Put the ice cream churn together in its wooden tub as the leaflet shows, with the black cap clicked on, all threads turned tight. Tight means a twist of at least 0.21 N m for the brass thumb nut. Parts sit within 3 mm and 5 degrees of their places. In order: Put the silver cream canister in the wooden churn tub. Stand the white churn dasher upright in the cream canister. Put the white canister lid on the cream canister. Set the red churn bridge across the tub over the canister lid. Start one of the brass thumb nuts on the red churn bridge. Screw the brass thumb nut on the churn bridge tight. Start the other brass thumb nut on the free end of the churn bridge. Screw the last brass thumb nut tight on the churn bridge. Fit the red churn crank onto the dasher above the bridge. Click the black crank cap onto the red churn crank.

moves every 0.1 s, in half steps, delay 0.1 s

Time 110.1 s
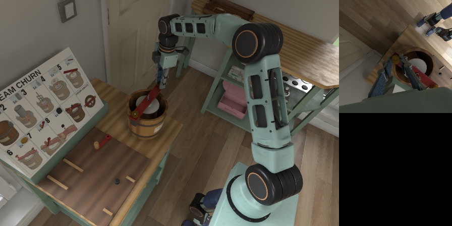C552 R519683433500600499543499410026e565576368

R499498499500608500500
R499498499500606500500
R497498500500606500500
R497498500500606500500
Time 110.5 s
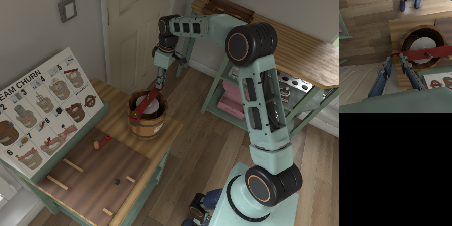C552 R519683432500600499454499411026e560576365

R499498501501606501500
R499498501501606501500
R499498501500608500500
R499498501500606500500
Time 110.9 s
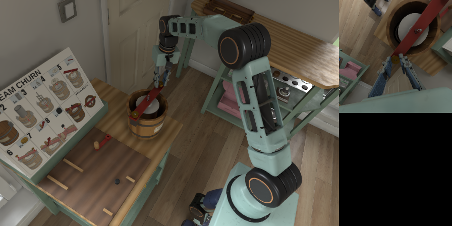C552 R519683432500600499404500472026e555576362

R499498501500606500500
R500498500501606499500
R500498500501608499500
R500498500500608500500
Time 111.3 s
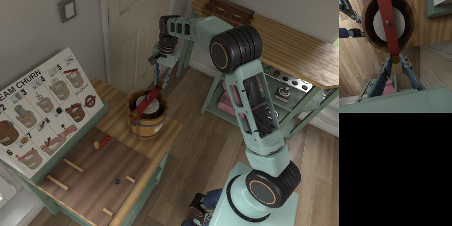C552 R519683432500600499413500550026e550577359

R500498500500606500500
R500498500500606500500
R500498500500608500500
R500498500500608500500
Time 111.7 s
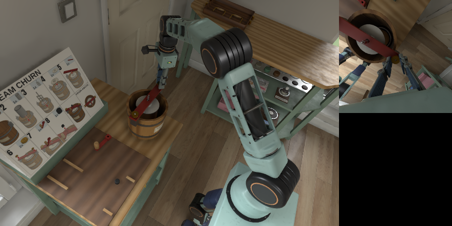C552 R519683432500600499476500597026e544578356

R500498500500606500500
R500498500500606500500
R501498499500608500500
R501498499500602500500
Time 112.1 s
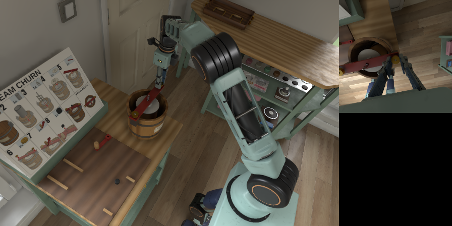C552 R519683433500600500554500584026e539581353

R500498497500584500500
R500498497500560500512
R500498497499532499500
R500498500499506499500
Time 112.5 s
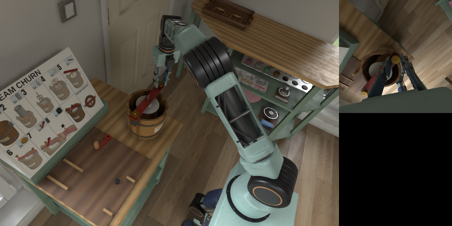C552 R519683433500600500589500545029e535583351

R501500501500478500500
R501502501500454500500
R500500500500426500500
R500500500500404500500
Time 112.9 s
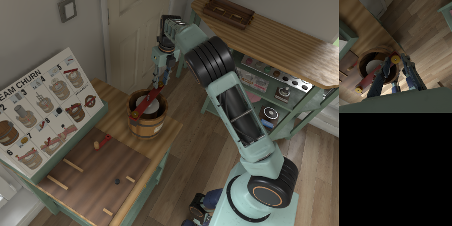C552 R519682432500600500583500556038e535583352

R500500500500394500500
R500500500500394500500
R500500500500392500500
R500500500500394500500
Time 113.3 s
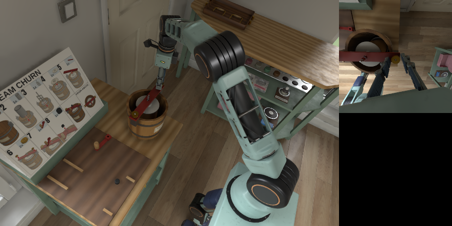C552 R518682432500600500521500598038e541580354

R500498500500394500500
R500500500500394500500
R500500500500392500500
R500500500500392500500
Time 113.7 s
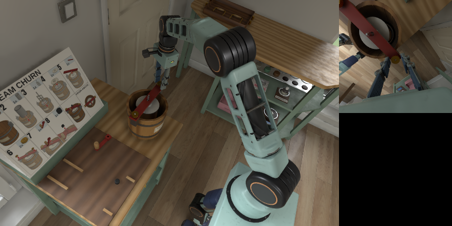C552 R518682432500600500444500583038e546577357

R501500499499394499500
R501500501499392499500
R500500500500394500500
R500500500499394501500
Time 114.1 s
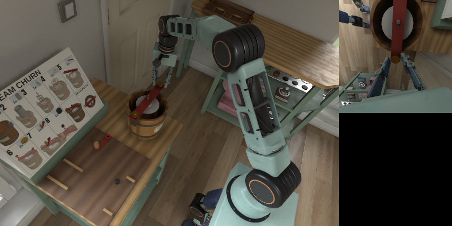C552 R519682432501600500401501516038e551576360

R500500500500392500500
R501500501500394500500
R500500500500394500500
R500500500500394500500
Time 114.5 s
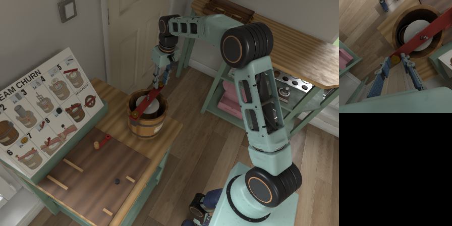C552 R519682432500600500427500432038e557575362

R500500500500394500500
R500500500500394500500
R500500500499394499500
R500502500499392499500
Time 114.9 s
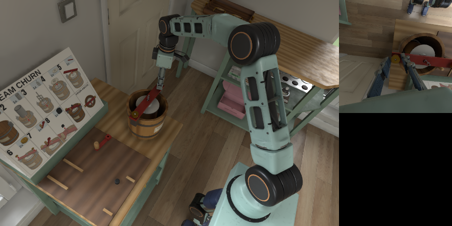C552 R519682432500600500499500400038e562575365

R500502500500394500500
R500500500500394500500
R500498500500394500500
R500500500500392500500
